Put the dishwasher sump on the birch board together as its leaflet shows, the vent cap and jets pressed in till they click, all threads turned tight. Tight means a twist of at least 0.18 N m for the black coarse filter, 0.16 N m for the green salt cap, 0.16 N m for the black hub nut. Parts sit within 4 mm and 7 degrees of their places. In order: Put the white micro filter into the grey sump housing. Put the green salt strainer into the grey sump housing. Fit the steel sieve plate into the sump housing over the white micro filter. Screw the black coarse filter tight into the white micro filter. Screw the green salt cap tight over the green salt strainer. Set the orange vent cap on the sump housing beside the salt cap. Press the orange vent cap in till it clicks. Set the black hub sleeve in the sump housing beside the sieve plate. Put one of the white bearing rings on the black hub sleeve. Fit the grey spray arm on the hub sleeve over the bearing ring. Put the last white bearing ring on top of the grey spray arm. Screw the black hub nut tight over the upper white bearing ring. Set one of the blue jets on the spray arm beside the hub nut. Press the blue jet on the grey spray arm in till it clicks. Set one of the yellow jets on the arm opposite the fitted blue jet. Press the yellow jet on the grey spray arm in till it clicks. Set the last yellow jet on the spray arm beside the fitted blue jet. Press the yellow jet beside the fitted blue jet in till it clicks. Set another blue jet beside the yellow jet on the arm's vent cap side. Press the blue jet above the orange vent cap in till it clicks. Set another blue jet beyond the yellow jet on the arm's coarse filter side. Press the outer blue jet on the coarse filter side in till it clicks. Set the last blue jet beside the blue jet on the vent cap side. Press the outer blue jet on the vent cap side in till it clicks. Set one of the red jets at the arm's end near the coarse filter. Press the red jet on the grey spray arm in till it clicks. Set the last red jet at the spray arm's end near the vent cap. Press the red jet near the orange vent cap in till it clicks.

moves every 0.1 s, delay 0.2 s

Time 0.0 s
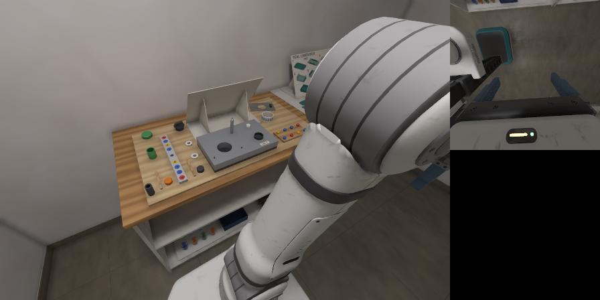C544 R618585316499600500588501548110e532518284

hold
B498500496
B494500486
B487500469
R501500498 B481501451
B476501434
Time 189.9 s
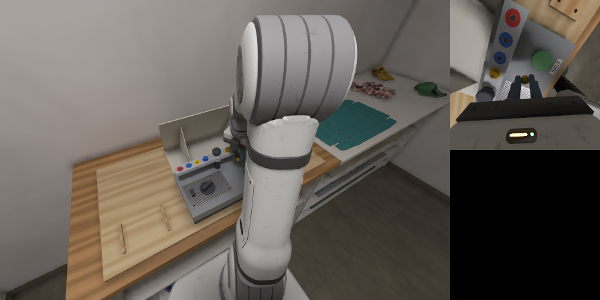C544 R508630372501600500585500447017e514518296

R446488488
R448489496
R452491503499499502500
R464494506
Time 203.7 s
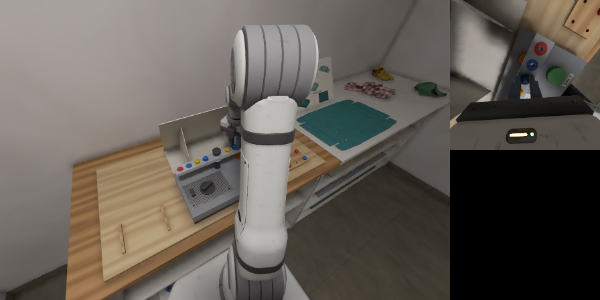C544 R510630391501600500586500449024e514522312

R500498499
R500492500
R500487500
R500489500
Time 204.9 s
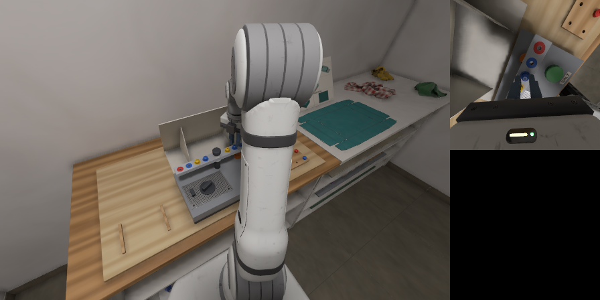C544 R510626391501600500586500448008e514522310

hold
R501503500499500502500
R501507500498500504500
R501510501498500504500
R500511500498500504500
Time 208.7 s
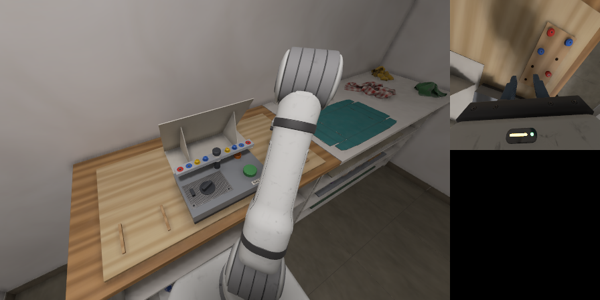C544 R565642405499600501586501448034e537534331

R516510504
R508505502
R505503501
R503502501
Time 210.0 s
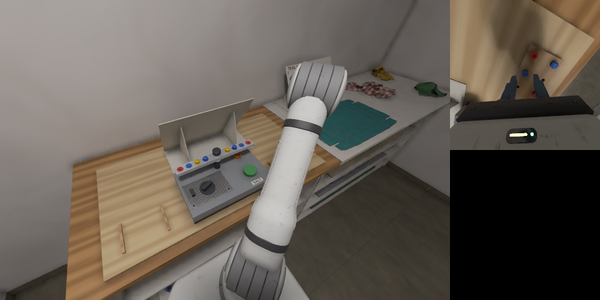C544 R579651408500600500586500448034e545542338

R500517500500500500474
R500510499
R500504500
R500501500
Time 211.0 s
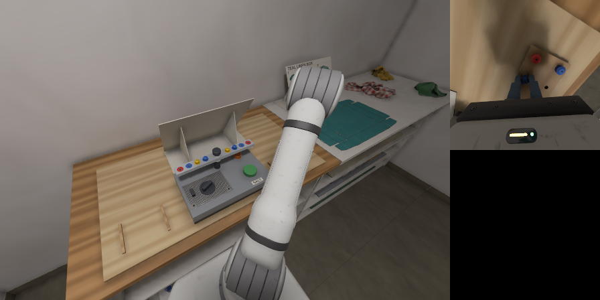C544 R579660408500600501586500448017e546545341

R485470494
R473471490
R464471487
R460470485
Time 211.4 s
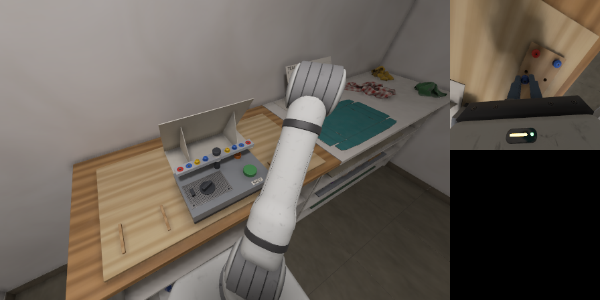C544 R576651407500600501586500448017e543540337

R458469484
R457469484
R456470483
R456471483
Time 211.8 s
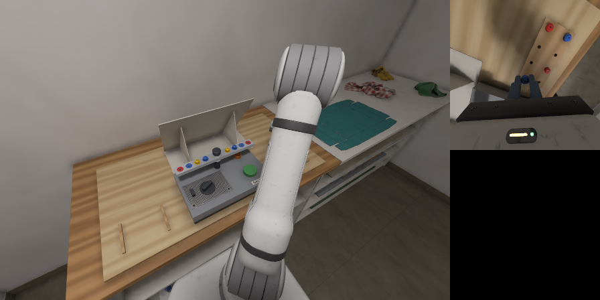C544 R559639401501600501586500448017e533530326

R455473483
R454476483499500501500
R452480482
R451483482
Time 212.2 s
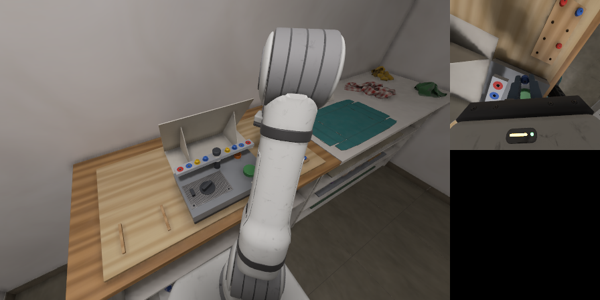C544 R537625392501600501586500448017e521522310

R450486481500500501500
R449490481
R449494481
R448497481
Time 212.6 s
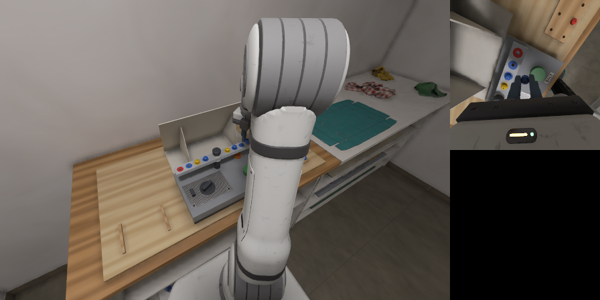C544 R519618385501600500586500448017e517519302

R448501481
R448504481
R448507482
R449509482500499502500
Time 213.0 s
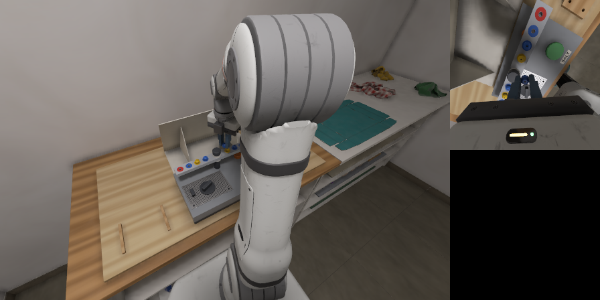C544 R497617377501600500586499448017e513518295

R453509483
R459508485
R470506489
R481504494
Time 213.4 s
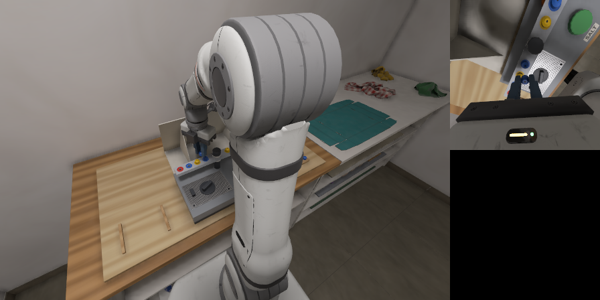C544 R474621368500600501586500449017e508518294

R490501497
R494501498
R496501499
hold
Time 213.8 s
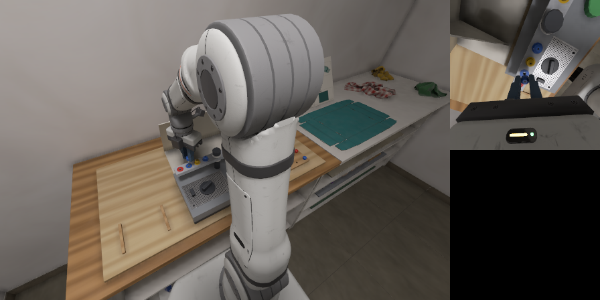C544 R466622366500600501586501449017e506518295

R499500500
hold
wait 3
R501507499
R502514499500500499500
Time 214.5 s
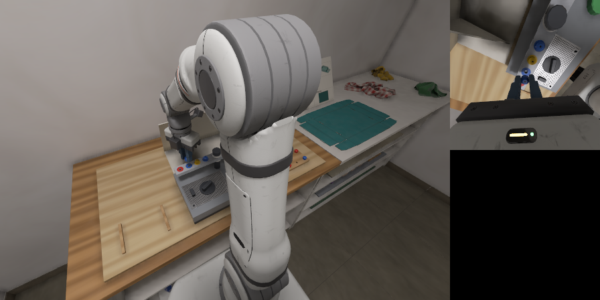C544 R465622366499600501586501449017e506518295

R502515500
R500512500
R500510500
R500508500
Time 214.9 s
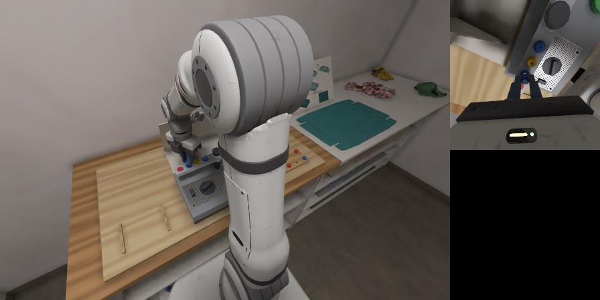C544 R466627365500600500586500449017e505519297

R501505500
R500502500500500500510
R500500500500500500506
hold
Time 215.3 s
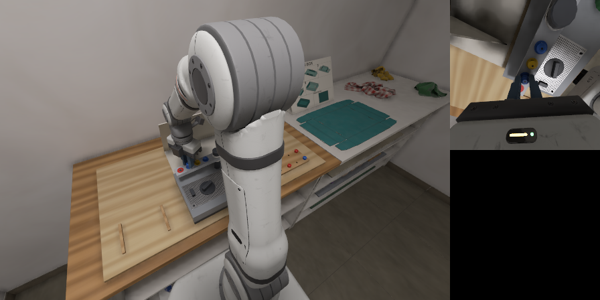C544 R466630365500600500586500449017e504519299

hold
R500498500
R500493500
R500488500
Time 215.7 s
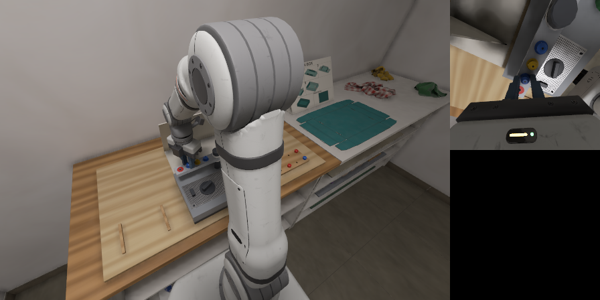C544 R466630365500600500586500449023e504519299

R500490499
R500495500
hold
hold
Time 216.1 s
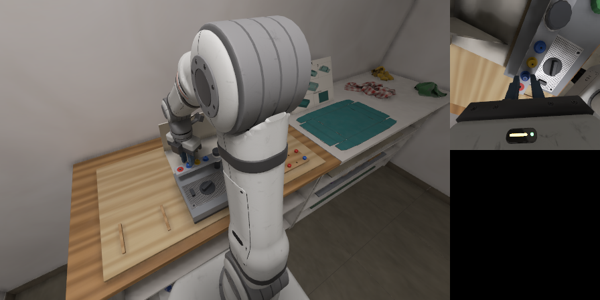C544 R466627365500600501586500449023e505519297

R500500499500500500485
hold
hold
hold
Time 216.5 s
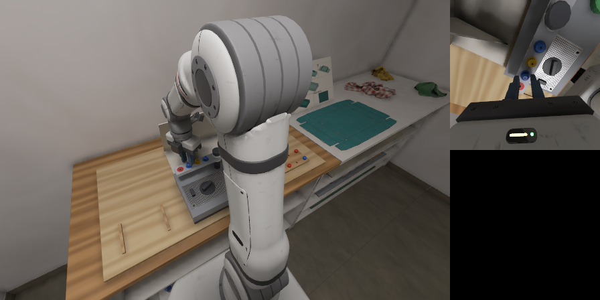C544 R466627365500600500586500449020e505519297

hold
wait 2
R500503500501500499500
R500506500501500498500
R500507500502500496500
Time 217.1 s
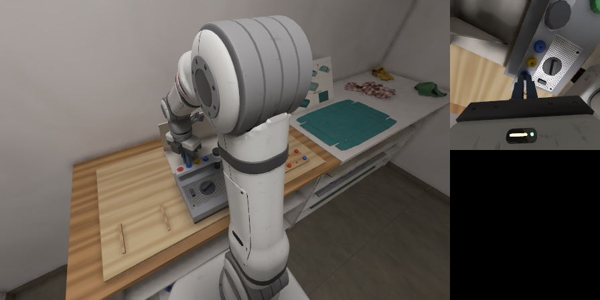C544 R466627365501600501586500449005e505519297

R499508500503500495500
R499511500503500496500
R500514500502500496500
R501518500501500496500
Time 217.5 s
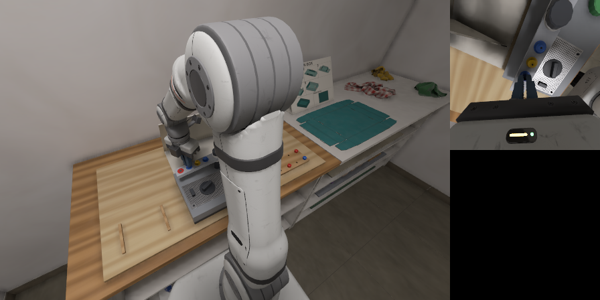C544 R465630366507600505586497449005e503519298

R501521500501500497500
R501519499500500498500
hold
hold
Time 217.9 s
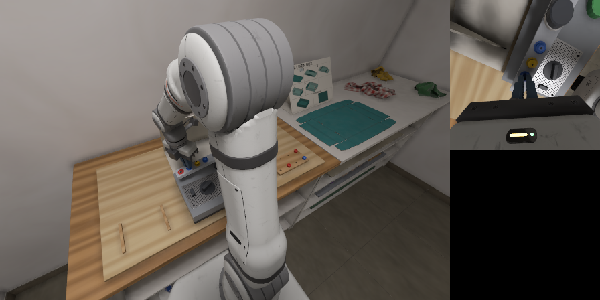C543 R465631366511599508586495449005e501520300

R501516500
R501507500496500504500
R501497500494500507500
R501490500495500507500
R501486500496500506500
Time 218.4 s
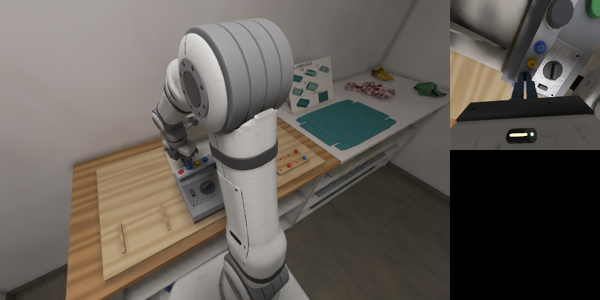C544 R465630366508600505586496449005e503519298

R501485500
R501486500
R500491500
R500495500
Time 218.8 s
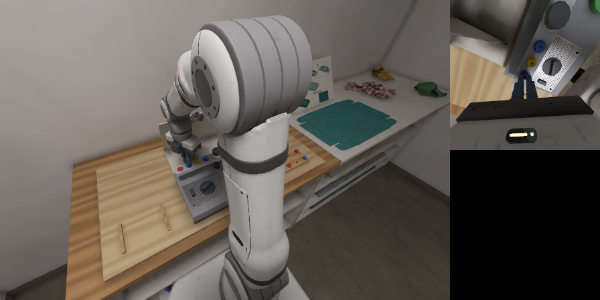C544 R466626365501600501586499449005e505519296

hold
hold
hold
R513498504500500500529
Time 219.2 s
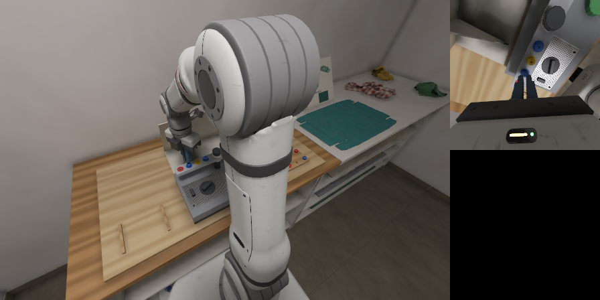C544 R466623365501600501586499449005e506518295

R528496508
R542494512
R550492515
R553492516
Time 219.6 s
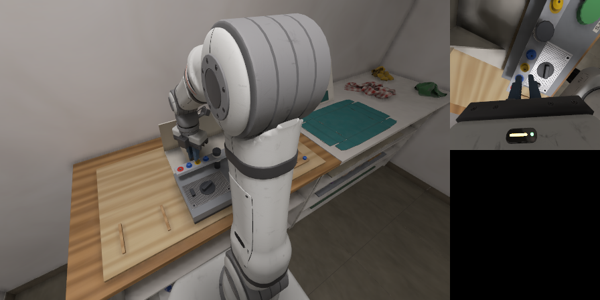C544 R474622368501600501586500449018e508518294

R554492516
R554493517
R554494517
R554497516
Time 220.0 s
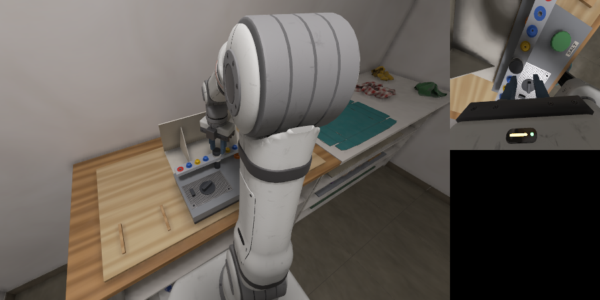C544 R496618374500600500586500449034e512518293

R555500516
R555504516
R554507517
R553510517
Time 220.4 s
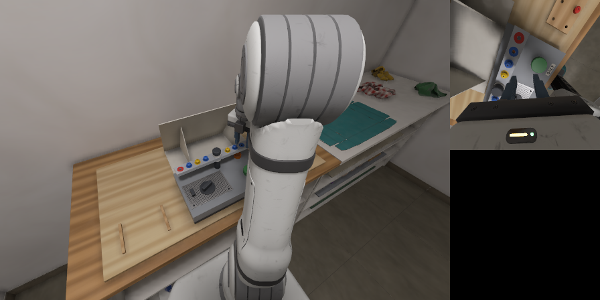C544 R522618382500600500586500449034e517518299

R553513517
R552516516
R551519516
R550522515
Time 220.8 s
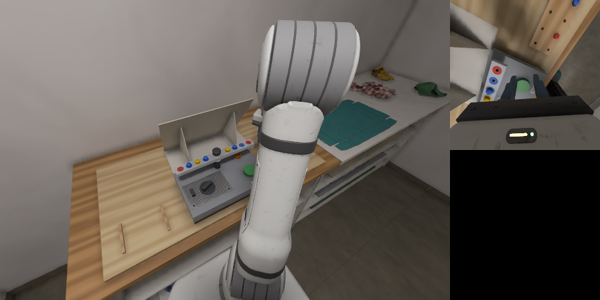C544 R545623389500600500586501449034e524522309

R549525515
R548527515
R547528515
R547528515
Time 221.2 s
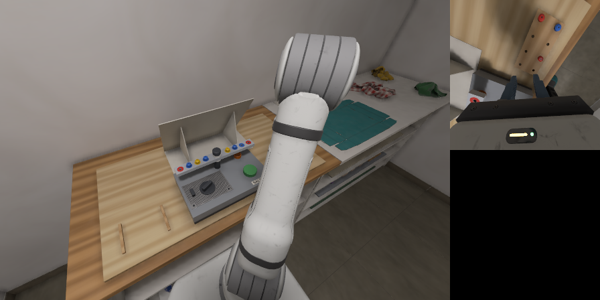C544 R566633395500600500586501449034e535528321

R547527515
R544525513
R538523512500500500500
R528516509
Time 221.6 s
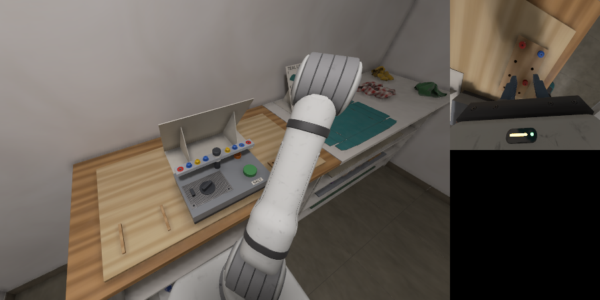C544 R586645401499600500586501449034e547538332

R518510506
R509505503
R505503501
R503502501
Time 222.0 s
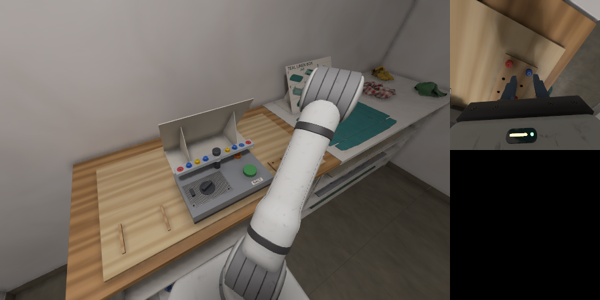C544 R595650404499600500586501449034e553544336

R502501500
hold
R500500500
hold
hold
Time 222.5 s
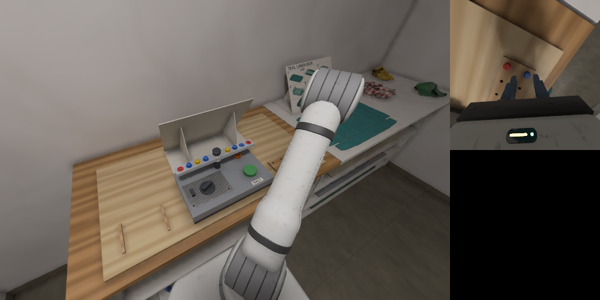C544 R596651404499600500586501449034e553544337

hold
R501509497
R502518494499500499500
R502521495
R500517498500500500474
R500510500
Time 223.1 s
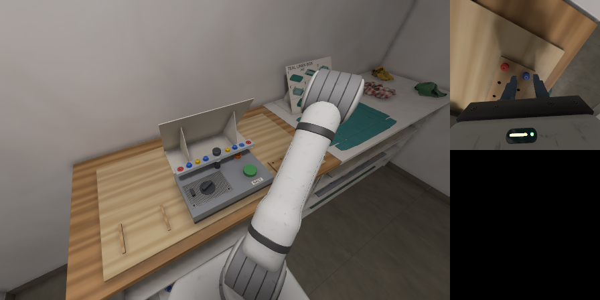C544 R596656402500600499586500449034e554546338

R500504500
hold
hold
hold
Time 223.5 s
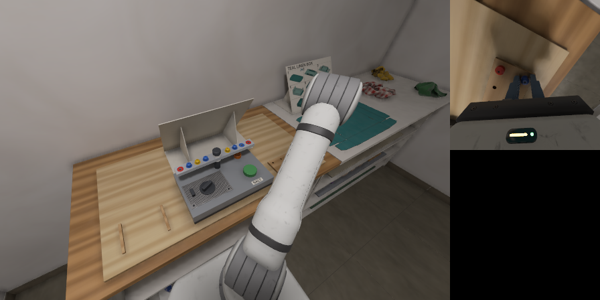C544 R596660402500600500586500449018e555547339

hold
hold
R499488500
R496477499
R485474498
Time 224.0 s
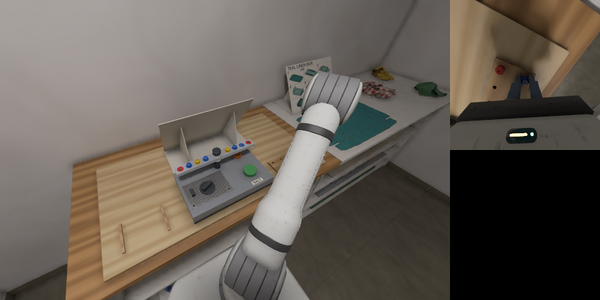C544 R596658402500600500586500449017e554546338

R474477497
R463478497
R455477496
R452477495
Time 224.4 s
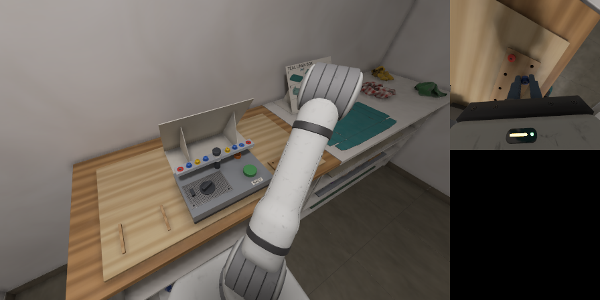C544 R588649401500600500586500449017e550541335

R452477495
R452478495
R452477495
R452477496
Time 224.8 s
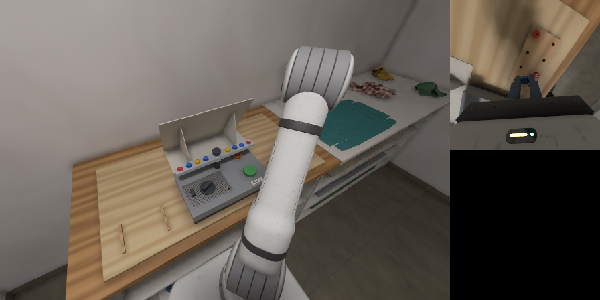C544 R565638399501600500586499449017e535531326

R452477496500500501500
R451478495
R452477495
R452477495
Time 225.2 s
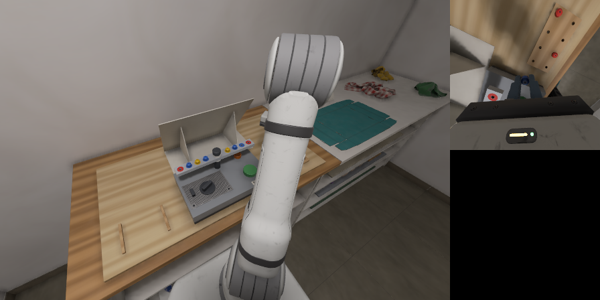C544 R547629398500600500586500449017e527526320

R453478496
R459484496500500501500
R468491497
R480500498
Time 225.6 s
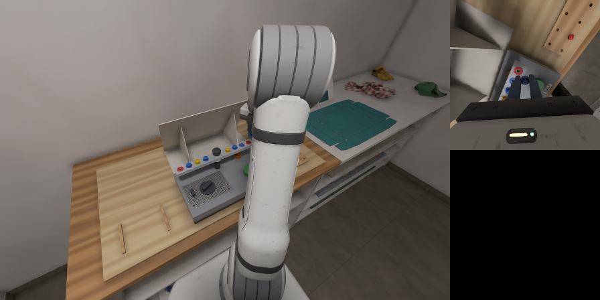C544 R526620396501600500586499449017e520522312

R489507499
R496509500
R499507500
R500504500
